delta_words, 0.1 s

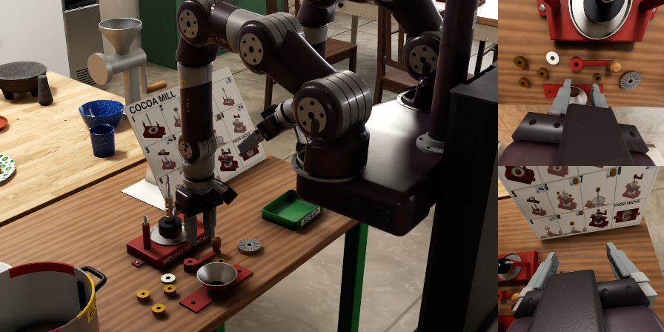R 20 746 1606, -57 70 42, 60 1 80, 94. L -105 826 1281, 0 100 0, 77 0 64, 38. Base. Camera 1786, 0 45 89, 100 0 0

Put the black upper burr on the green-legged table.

R right 0 L left 23 up 23 away 37 ccw 3 B500500500
